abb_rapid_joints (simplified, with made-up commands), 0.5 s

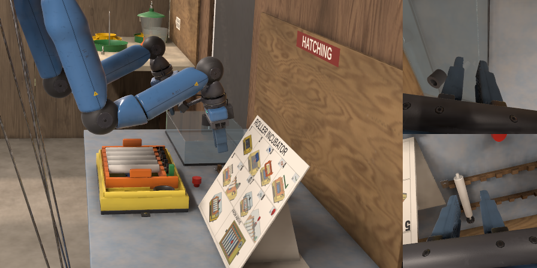R joints 3 11 106 2 -104 13, 535 -232 156, 22 2 -97, 26 96 8, 32. L joints -8 11 106 0 -94 69, 565 150 164, 37 -5 -93, -81 47 -35, 22. Torso joints 749. Base. Camera -321 -1832 710, 43 86 -28, 90 -43 5
T_ROB_R: MoveAbsJ [3.1,11.0,105.7,2.1,-103.8,13.4], v10, fine, tool0;
T_ROB_R: g_MoveTo 31.6;
T_ROB_L: MoveAbsJ [-7.8,10.8,105.6,-0.2,-94.2,69.2], v10, fine, tool0;
T_ROB_L: g_MoveTo 21.6;
Set_torso [748.6];
Set_base [0.0,0.0,0.0];

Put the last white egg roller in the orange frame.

T_ROB_R: MoveAbsJ [4.7,17.7,82.1,-3.2,-82.4,10.3], v300, fine, tool0;
T_ROB_L: MoveAbsJ [-7.8,10.7,105.7,-0.2,-94.3,69.1], v10, fine, tool0;
